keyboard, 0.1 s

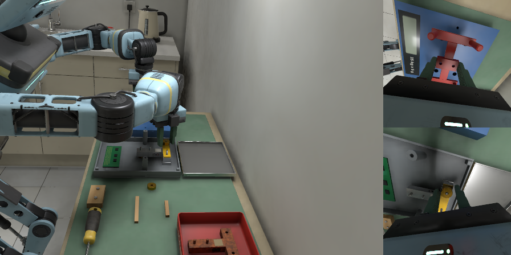R -37 527 964, -1 100 0, 83 0 56, 36. L -148 476 1190, 1 100 0, 99 -1 12, 50. Base. Camera 1393, 4 43 90, 100 -9 0

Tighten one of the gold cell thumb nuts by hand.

R> q13 L> x10
